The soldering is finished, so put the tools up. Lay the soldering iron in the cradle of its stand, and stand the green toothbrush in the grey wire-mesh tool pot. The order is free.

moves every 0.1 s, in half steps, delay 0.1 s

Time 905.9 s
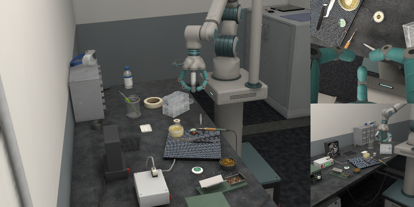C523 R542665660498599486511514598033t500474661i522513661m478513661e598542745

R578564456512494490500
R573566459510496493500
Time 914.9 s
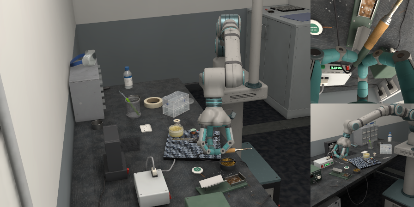C523 R544677531495593464525466409009t500479661i506506660m489507658e580590654

R472508460500470511500
R475508465499480507500
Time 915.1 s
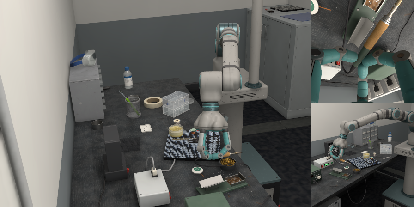C523 R540678525495593464541469414009t500479661i506506660m489507658e578599650

R480508472500486506500
R487506479
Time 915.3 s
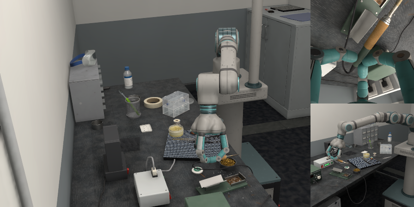C523 R538679522496593464548470417009t500479661i506506660m489507658e577607647

R488502483499498501500
R491502489
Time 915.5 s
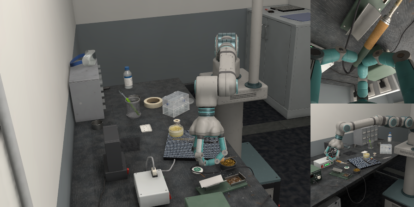C523 R536680520495593464549470418009t500479661i506506660m489507658e576615646

hold
R500500497
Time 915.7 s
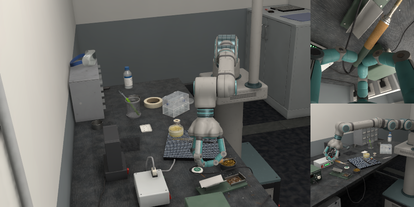C523 R536680519495593463550470418009t500479661i506506660m489507658e576618645

hold
hold
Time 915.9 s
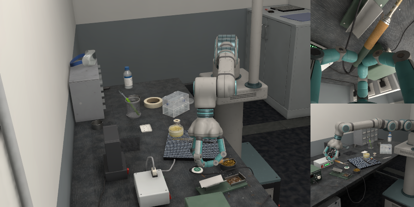C523 R535680519495593463550470418009t500479661i506506660m489507658e576619645

hold
hold
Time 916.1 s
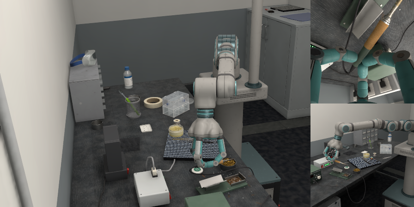C523 R535680519495593463550470418009t500479661i506506660m489507658e576619645

hold
hold
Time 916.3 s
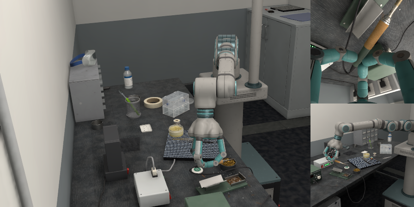C523 R535680519495593463550470418009t500479661i506506660m489507658e576619645

R500516503500502500500
R500534503500506500500
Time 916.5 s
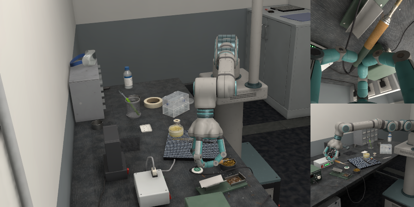C523 R535680519495593463549470418009t500479661i506506660m489507658e576617645

R502544504501508499500
R502546504501508499500
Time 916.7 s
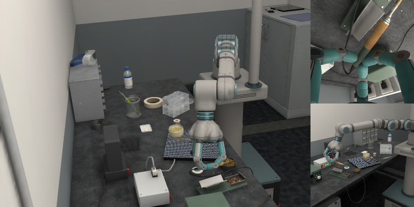C523 R536685519494593463547470417009t500479661i506506660m489507658e576617645

R500544503500506500500
R499538501500504500500
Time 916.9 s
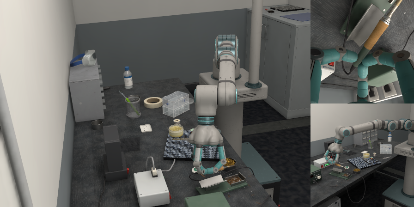C523 R536690520494593464545470416009t500479661i506506660m489507658e577618646

R500528500
R500524500
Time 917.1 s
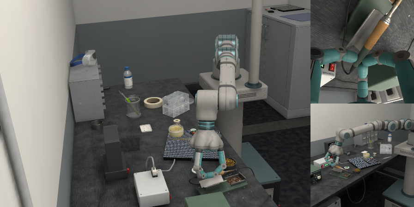C523 R536694520493593464543470415009t500479661i506506660m489507658e576620645

R500514500
R500510500
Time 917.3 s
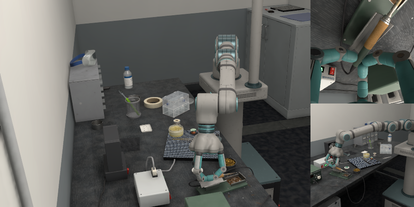C523 R536696520493593464543470415009t500479661i506506660m489507658e577621645

R500504500
hold
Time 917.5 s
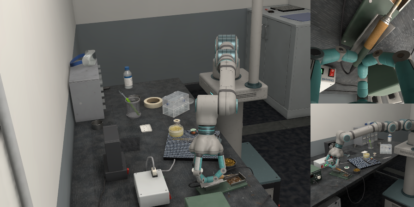C523 R536697520493593464543470415009t500479661i506506660m489507658e577621645

hold
hold
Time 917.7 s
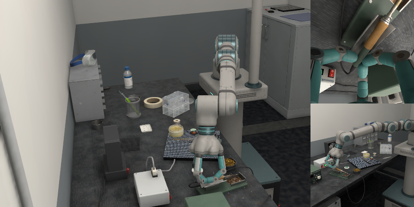C523 R536697520493593464544470415009t500479661i506506660m489507658e577621645

Rt500505497m502498498
Rt500501497i503499498m497500499
Rt500493501i514505501m488506502
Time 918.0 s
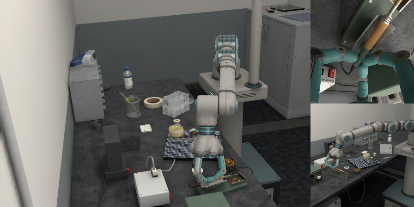C523 R536698520493593464544470415010t500479661i507507659m489507658e577621645

Rt500488500i521509501m482509502
Rt500488501i521510502m484509503
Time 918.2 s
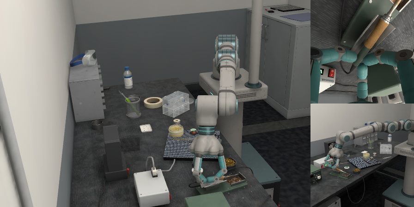C523 R536697520493593464543470415027t500473661i517510660m480511659e577621645

Rt500492501i513507501
Rt500495502
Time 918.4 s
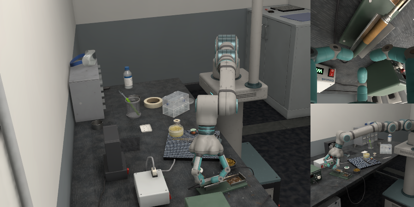C523 R536697520493593464544470415045t500467660i528516661m472516661e577621645

Rt500496501i501501500
hold
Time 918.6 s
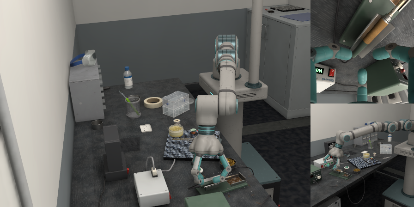C523 R536697520493593464544470415048t500466661i529517661m471517661e577621645

hold
R500500500
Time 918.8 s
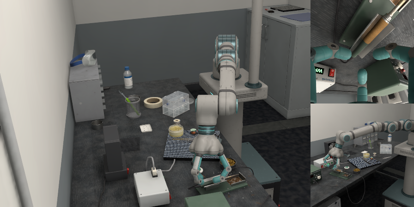C523 R536697520493593464544470415049t500465660i529517661m471517661e577621645

R500494500t500499501
R500486500
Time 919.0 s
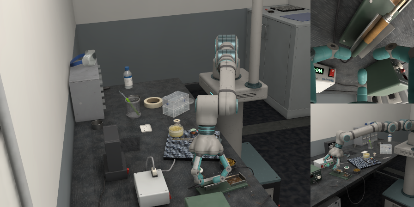C523 R536697520493593464543471415050t500464661i529517661m471517661e577621645

R500474500t500501501
R500462503t500502500
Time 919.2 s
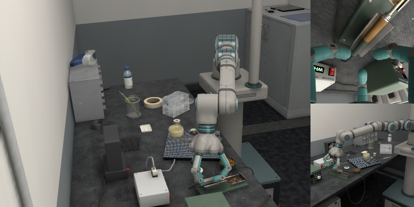C523 R536695520493593464543470415050t500464661i529517661m471517661e577620645

R502452507
R503444511e503454511
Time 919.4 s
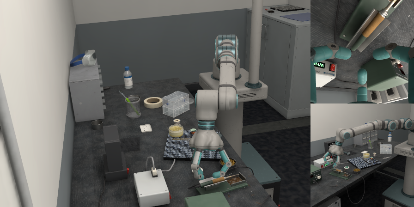C523 R536690520493593464544470415049t500466661i529517661m471517661e577614646

R506434517e505438515
R508430524
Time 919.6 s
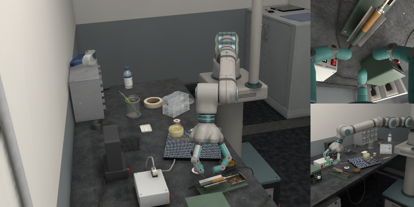C523 R536683522493593464543470415048t500466661i529517661m471517661e577608648

R509432528
R509442531
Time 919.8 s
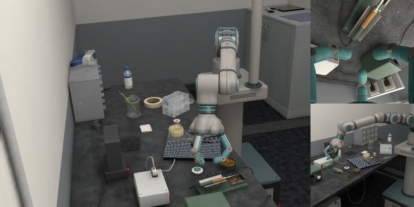C523 R537675525493593464544470415048t500466661i529517661m471517661e578598651

R508452530
R506460525
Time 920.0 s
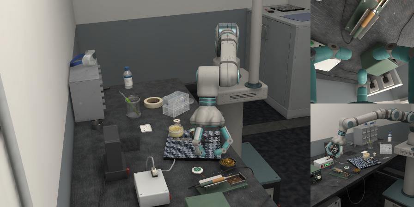C523 R538670528493593464544470415048t500466661i529517661m471517661e579591654

R506470520
R505480515
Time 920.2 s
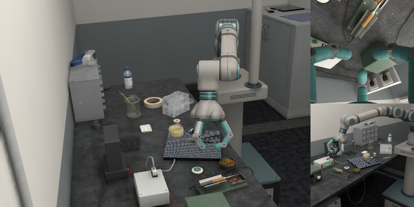C523 R539666531493593464544470415048t500466661i529517661m471517661e579587656

R503490508
R502496504
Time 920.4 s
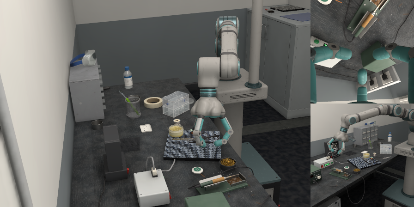C523 R539665532493593464544470415048t500466661i529517661m471517661e579585657

hold
hold
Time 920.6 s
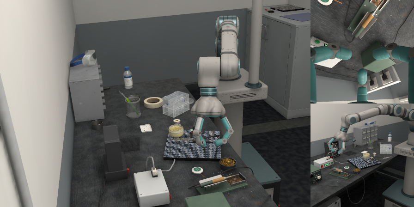C523 R539665532493593464544470415048t500466661i529517661m471517661e579585657

hold
hold
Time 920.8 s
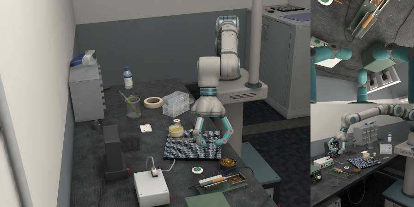C523 R539665532493593464544470415048t500466661i529517661m471517661e579585657

hold
hold
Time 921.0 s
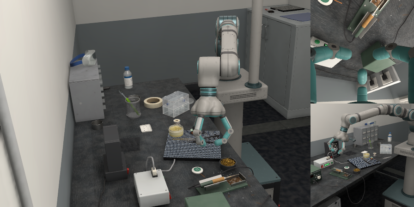C523 R539665532493593464544470415048t500466661i529517661m471517661e579585657

hold
hold
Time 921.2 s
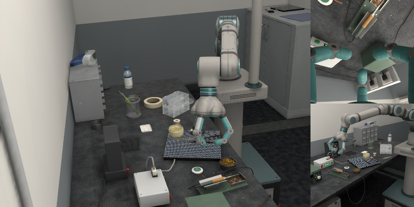C523 R539665532493593464544470415048t500466661i529517661m471517661e579585657

hold
hold
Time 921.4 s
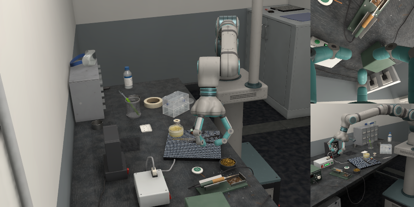C523 R539665532493593464544470415048t500466661i529517661m471517661e579585657

done
